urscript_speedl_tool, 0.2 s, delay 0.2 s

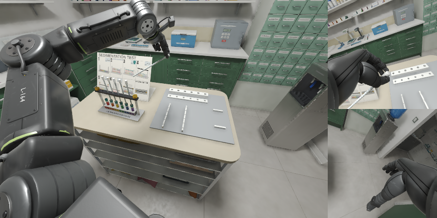R 479 283 48, 0 100 0, 87 0 50, 81, tips 13 -10 103, 18 89 104, 3 90 105, -11 90 102, -24 88 86. L 13 176 563, 38 91 13, 1 13 -99, 7, tips 13 -28 104, 20 -47 106, 5 -48 105, -8 -34 50, -17 -32 46. Base. Head 31 42. Camera 1395, 0 67 74, 100 0 0

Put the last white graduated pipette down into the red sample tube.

speedl(in_tool([0.000, 0.000, 0.000, 0.00, 0.00, 0.00]), a=5) # right
rq_move(0) # right
set_thumb([0.000, 0.000, 0.000]) # right
set_index([0.000, 0.000, 0.000]) # right
set_middle([0.000, 0.000, 0.000]) # right
set_ring([0.000, 0.000, 0.000]) # right
set_little([0.000, 0.000, 0.000]) # right
speedl(in_tool([-0.036, -0.028, -0.240, 0.08, 0.40, -0.22]), a=5) # left
rq_move(255) # left
set_thumb([0.000, 0.000, 0.000]) # left
set_index([0.000, 0.000, 0.000]) # left
set_middle([0.000, 0.000, 0.000]) # left
set_ring([0.000, 0.000, 0.000]) # left
set_little([0.000, 0.000, 0.000]) # left
set_base([0.000, 0.000, 0.00])
set_head([0.00, 0.00])
